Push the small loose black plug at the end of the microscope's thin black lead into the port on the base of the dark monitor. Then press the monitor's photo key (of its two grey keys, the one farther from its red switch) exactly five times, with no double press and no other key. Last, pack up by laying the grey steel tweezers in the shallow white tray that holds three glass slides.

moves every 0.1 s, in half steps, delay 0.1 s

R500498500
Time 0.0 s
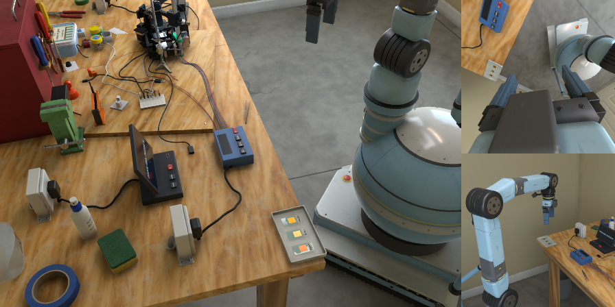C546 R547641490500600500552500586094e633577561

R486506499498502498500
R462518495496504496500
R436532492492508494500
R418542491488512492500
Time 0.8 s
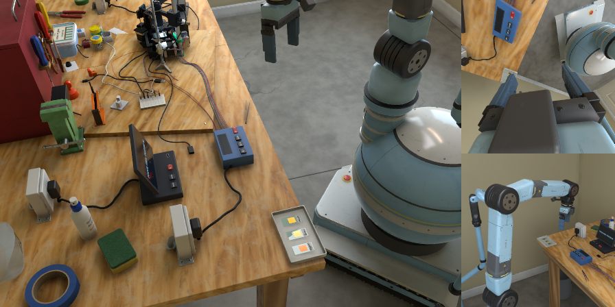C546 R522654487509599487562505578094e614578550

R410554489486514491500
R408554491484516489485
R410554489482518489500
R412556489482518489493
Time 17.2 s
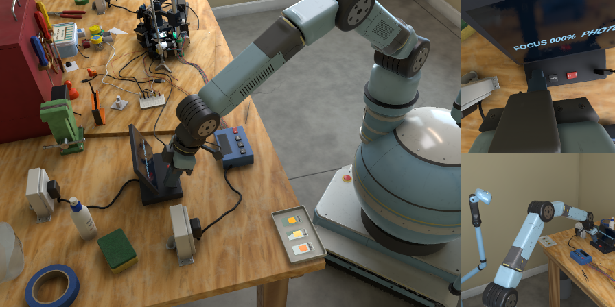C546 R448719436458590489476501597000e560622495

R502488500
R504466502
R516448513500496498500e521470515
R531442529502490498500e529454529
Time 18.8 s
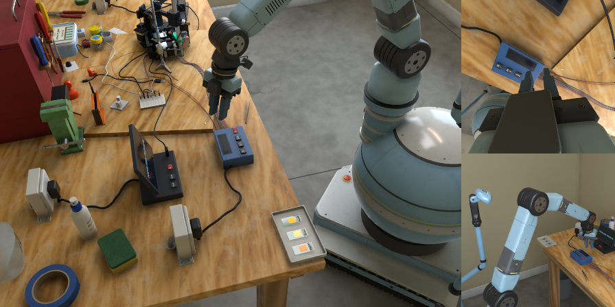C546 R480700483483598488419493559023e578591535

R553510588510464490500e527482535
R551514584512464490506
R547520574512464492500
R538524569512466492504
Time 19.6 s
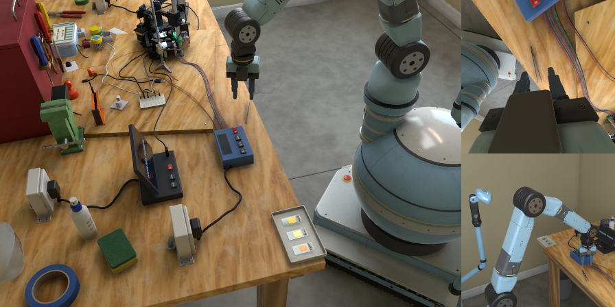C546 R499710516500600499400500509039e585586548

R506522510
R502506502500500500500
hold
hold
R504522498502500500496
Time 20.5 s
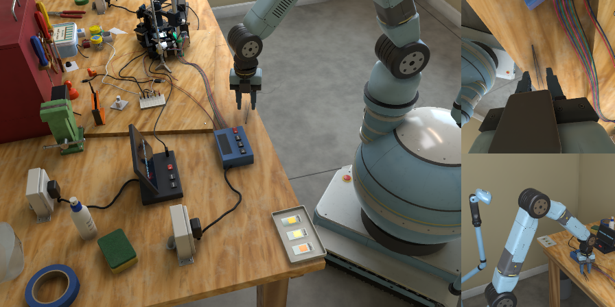C546 R501722518501600500400501508033e578589547

R502512500500500500494
R502504500
hold
hold
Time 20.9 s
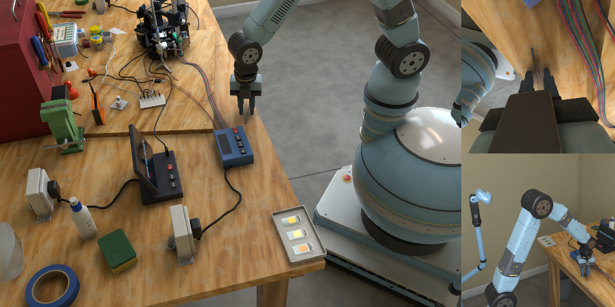C546 R501727518501600500400501508023e576590546

R500498500500500500494
hold
R502496500500500500494
R502496498
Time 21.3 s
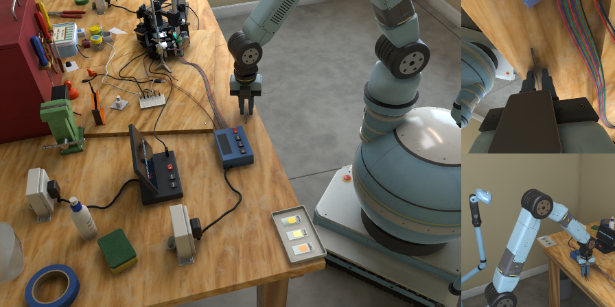C546 R501727518501600500400501508017e576590546

R500498498500500500497
R500498500
R502498500500500500497
hold
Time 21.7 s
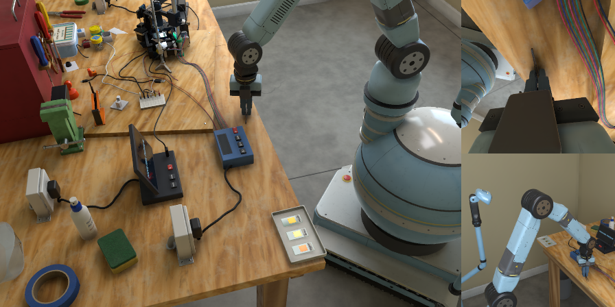C546 R501727518501600500400501508007e576590546

hold
hold
R500498500500500500497
hold
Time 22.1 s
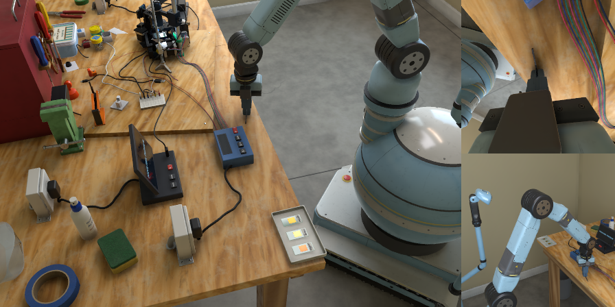C546 R501727518501600500400501508001e576590546

hold
R504472492500500500504
R505448478
R512436454500498502500
R515442429500494500500
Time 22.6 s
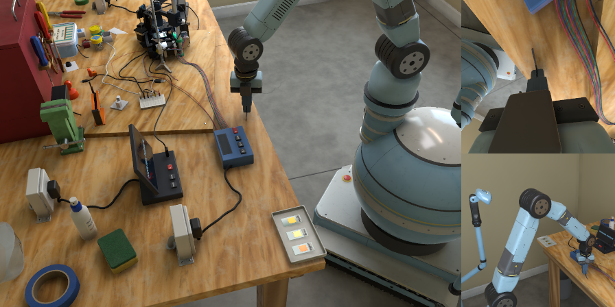C546 R502721516501600500400501509001e579589546

R521448413500492500500
R523460407500490500500e517498469
R525466403500490500500
R524474401500490500500
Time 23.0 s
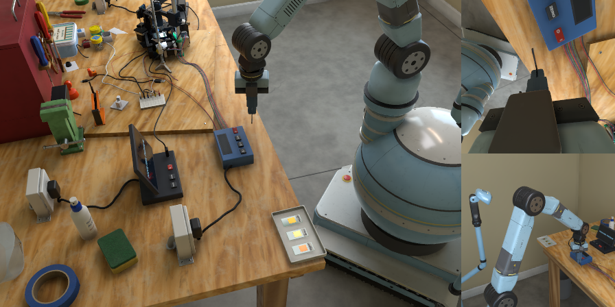C546 R506711498500600500400500503001e585587542

R524480401500492500500
R524484399500492500500
R524488399500492500500
R522490399498492500500
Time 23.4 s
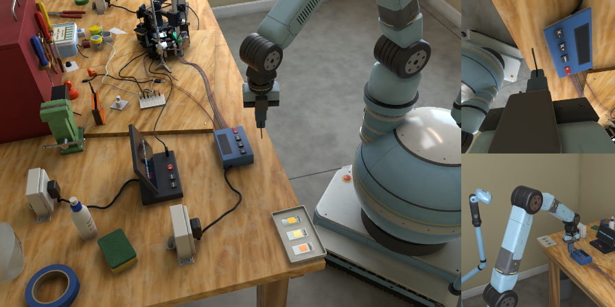C546 R511706477500600501400500496001e585588535

R524492399498492500500
R524494399500492500500
R524496399500492500500
R524500399498492500500
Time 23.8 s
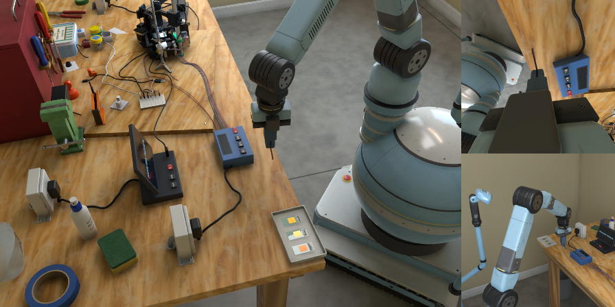C546 R517705455500600501400500490001e582592526

R524504399498492500500
R524506399500492500500e488530440
R524510399500490500500e490534436
R524512401500490500500
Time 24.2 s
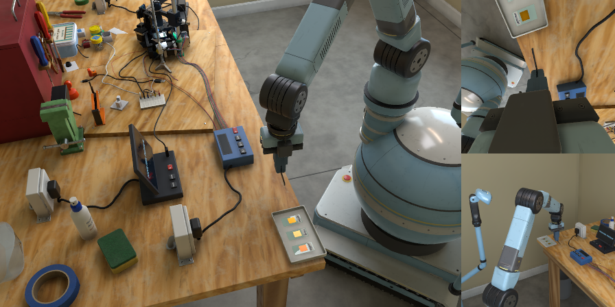C546 R521706436500600500401501485001e579598514

R523518403500490500500
R525524403498490500500
R523532413498494500500
R517536425498496500500
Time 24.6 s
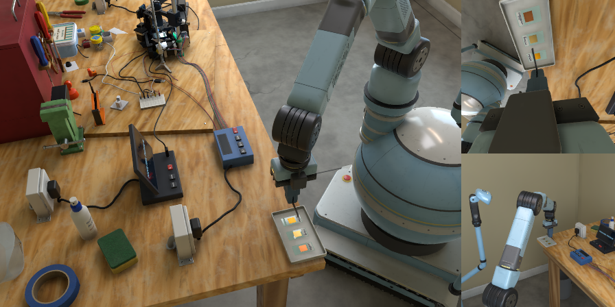C546 R526709414501600501403501478001e576607500

R514536445
R509532468
R505518486
hold
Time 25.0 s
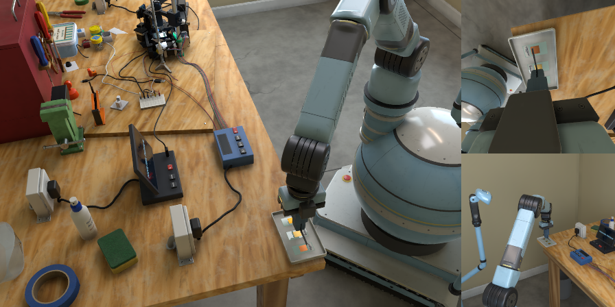C546 R530717400501600500403501475001e574615491

hold
R500498500
hold
hold
R500512500
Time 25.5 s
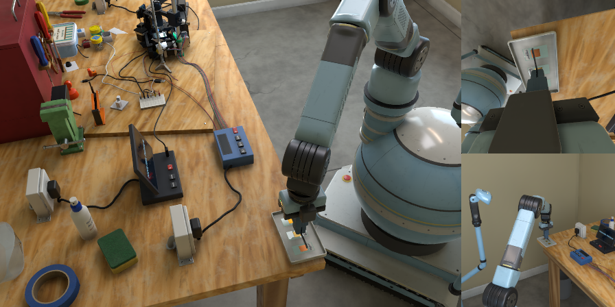C546 R530719399501600500403501475001e574615490

R500524500500500502500
R500526500
R502516500
R500510500
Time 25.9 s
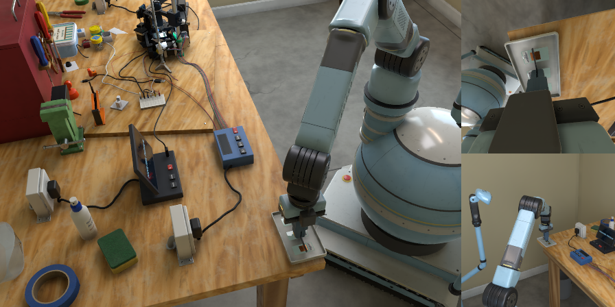C546 R530724399500600500403500475001e573616489

R500504500500500500522
hold
hold
hold
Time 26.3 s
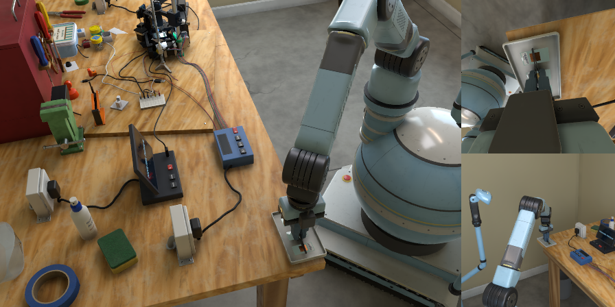C546 R530725399500600500403500475012e573617489

hold
hold
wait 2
R502476500
R502452500500500500519
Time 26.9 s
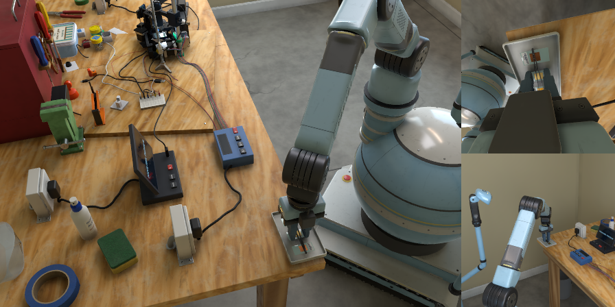C546 R530725399500600500403500475023e573617489

R506422510
R513404520502500500533
R519404527
R521424529
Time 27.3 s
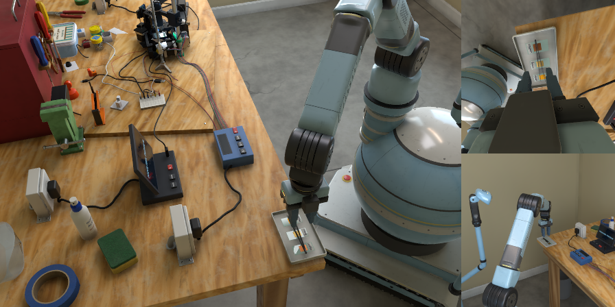C546 R532710401500600500403500475037e576611494

R513456522
R506484506
hold
hold
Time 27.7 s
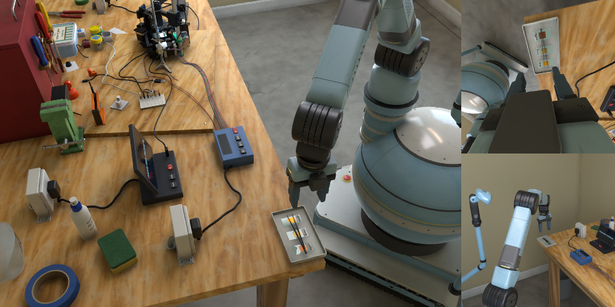C546 R534700405500600501403500475056e580605500

hold
hold
hold
hold
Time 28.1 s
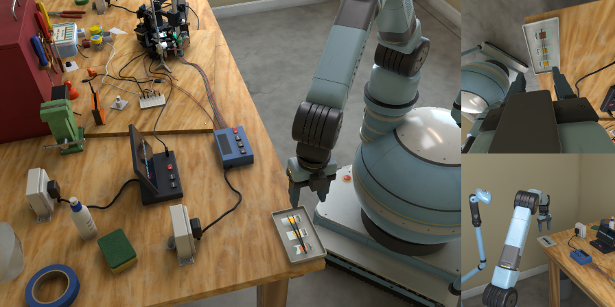C546 R534700405500600501403500475056e580605499

hold
hold
hold
hold
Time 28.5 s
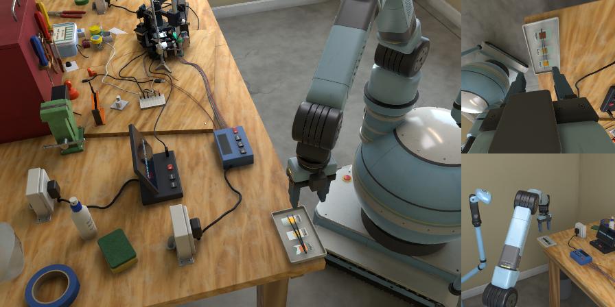C546 R534700405500600501403500475056e580605499

done
